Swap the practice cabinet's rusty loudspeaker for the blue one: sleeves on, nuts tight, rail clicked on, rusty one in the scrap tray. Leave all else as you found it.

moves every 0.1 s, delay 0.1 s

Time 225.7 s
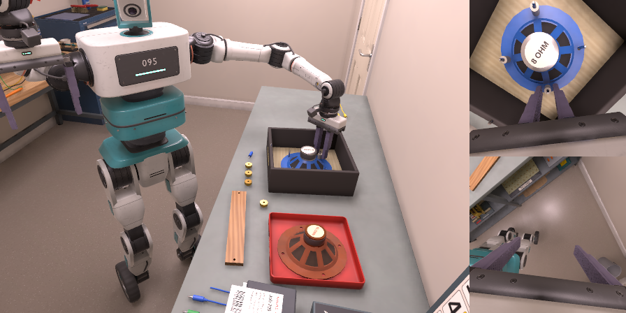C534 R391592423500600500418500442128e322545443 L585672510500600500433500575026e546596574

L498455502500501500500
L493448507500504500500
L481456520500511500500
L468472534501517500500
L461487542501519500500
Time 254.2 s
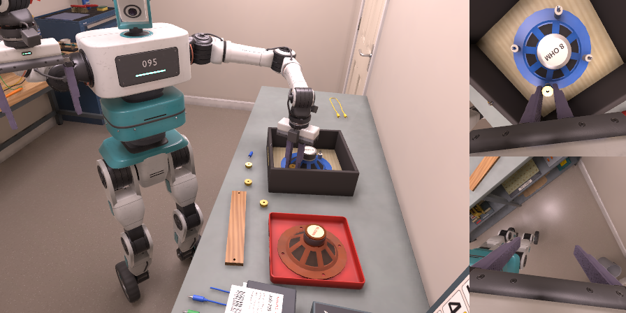C534 R391592423500600500418500442128e322545443 L554669483500600500570500429024e548596558

L501500500500559499500
L501500500500560499500
L501500500500560500500
L501500500500559500500
L501500500500559499500e500496501
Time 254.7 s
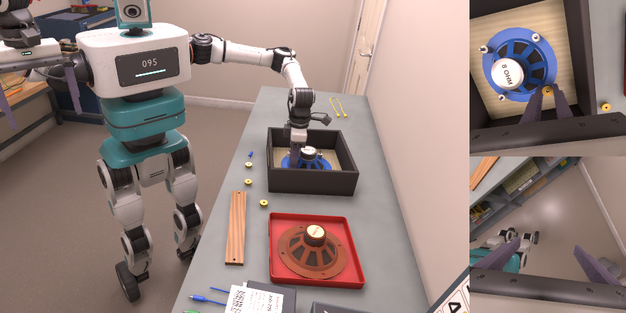C534 R391592423500600500418500442128e322545443 L554669483499600500467500406024e548596558

L501500500500558499500
L501500500500547500500
L501500500500532500510
hold
L501500500500497500500
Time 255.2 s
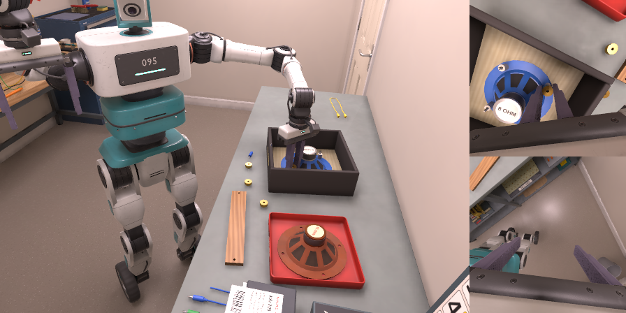C534 R391593423500600500418500442128e322545443 L554669483500600500413500450030e548595557

L501500500500472500500
L499500500500451500500
L499500500500442500500
L499500499500441500500e500500501
L500500500500440500500
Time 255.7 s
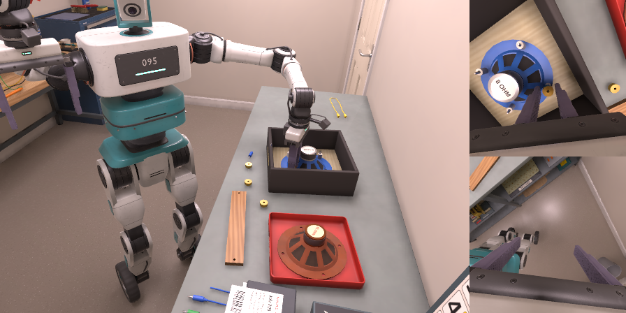C534 R391593423500600500418500442128e322545443 L554669483500600500478500403034e548596558

L500500500500440500500
L500500500500440500500
L500500500500441500500
L500500500500441500500e500500502
L500500500499440500500
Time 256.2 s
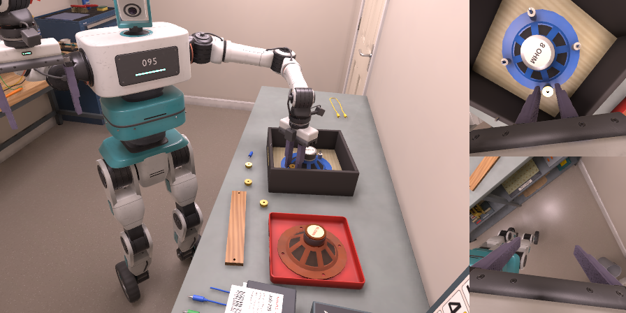C534 R391593423500600500418500442128e322545443 L554669483500600500578500438034e548597558

L500500500500440500500
L500500500500441500500
L500500499500441500500
L500500500500440500500e500500501
L500500500500440500500
